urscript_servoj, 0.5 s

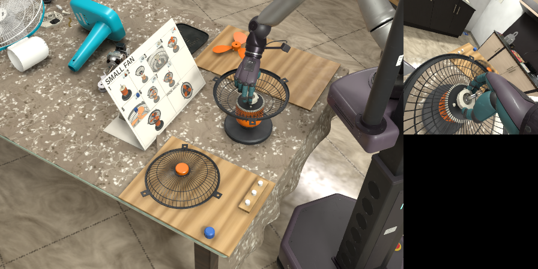R joints -13 56 32 97 14 43 -115, 335 339 164, 0 0 -100, -75 66 0, 41, tips 14 17 124, 24 73 126, 6 72 125, -10 40 63, -21 39 56. Torso joints 791. Base. Camera -839 946 1391, 64 -23 -74, -35 -94 -1
servoj([-0.2276, 0.9791, 0.5584, 1.6879, 0.2473, 0.7419, -2.0140])
rq_move(147)
set_thumb([0.014, 0.017, 0.124])
set_index([0.024, 0.073, 0.126])
set_middle([0.006, 0.072, 0.125])
set_ring([-0.010, 0.040, 0.063])
set_little([-0.021, 0.039, 0.056])
set_torso([0.791])
set_base([0.000, 0.000, 0.0000])

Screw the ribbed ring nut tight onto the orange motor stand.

servoj([0.0191, 1.0019, 0.8641, 2.1110, 0.7058, -0.3223, -1.6070])
rq_move(186)
set_thumb([0.018, 0.039, 0.120])
set_index([0.022, 0.063, 0.124])
set_middle([0.005, 0.064, 0.123])
set_ring([-0.010, 0.041, 0.057])
set_little([-0.021, 0.040, 0.052])
set_torso([0.790])
set_base([0.000, 0.000, 0.0001])
